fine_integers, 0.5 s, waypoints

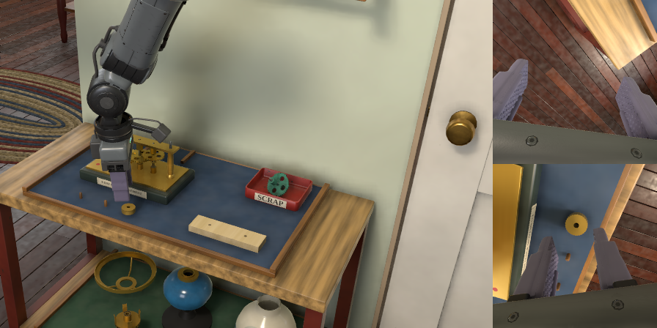R 265 -394 72, 11 -3 -99, -92 -39 -9, 40. L 394 -11 218, -2 -16 -99, -79 -60 11, 94. Base. Camera -637 -917 723, 83 26 -50, 33 -94 6
26455,-39352,7228,-25822,17134,-1721,3959,39381,-1087,21752,26808,-13264,798,9400,0,0,0

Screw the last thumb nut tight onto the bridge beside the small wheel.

26978,-40039,6282,-27307,15528,57,3959,39315,-1060,21754,26801,-13265,786,9400,-7,-5,-1
